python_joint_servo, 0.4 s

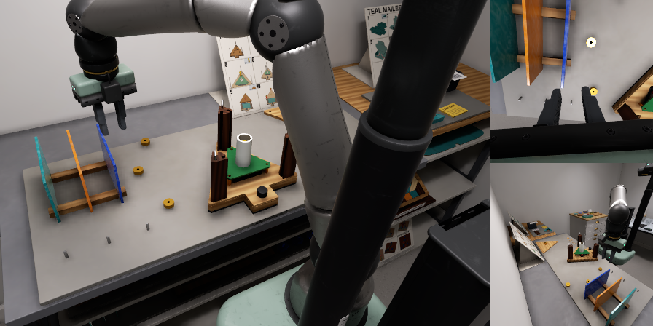R joints -21 21 14 85 -5 75 26, 484 276 213, -1 -1 -100, 18 -98 0, 28. Torso joints 462. Base. Camera -210 366 660, 66 -40 -63, -48 -88 6
arm.servo_j([-0.369, 0.365, 0.252, 1.481, -0.091, 1.318, 0.447])
arm.gripper.move(0.028)
torso.move(0.462)
base.move(0.000, 0.000, 0.000)

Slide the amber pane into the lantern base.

arm.servo_j([-0.488, 0.616, 0.220, 1.169, -0.132, 1.367, 0.655])
